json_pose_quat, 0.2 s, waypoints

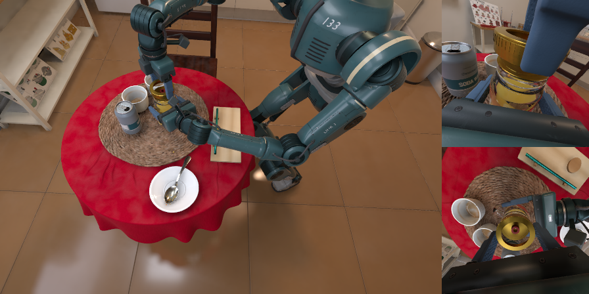R 589 -32 172, -1 0 -100, -33 94 0, 73. L 594 -45 83, 32 -91 -27, -94 -33 -1, 84. Base. Camera 637 530 706, -23 -48 -85, -94 35 5
{"right": {"position": [0.589, -0.032, 0.172], "rotation": [0.005, 0.167, -0.986, 0.000], "gripper": 0.073}, "left": {"position": [0.594, -0.045, 0.083], "rotation": [0.347, 0.647, -0.463, 0.496], "gripper": 0.084}, "base": [0.000, 0.000, 0.000]}

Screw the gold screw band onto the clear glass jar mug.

{"right": {"position": [0.588, -0.032, 0.163], "rotation": [0.004, 0.163, -0.987, 0.000], "gripper": 0.063}, "left": {"position": [0.594, -0.044, 0.083], "rotation": [0.345, 0.652, -0.462, 0.492], "gripper": 0.064}, "base": [0.000, 0.000, -0.001]}
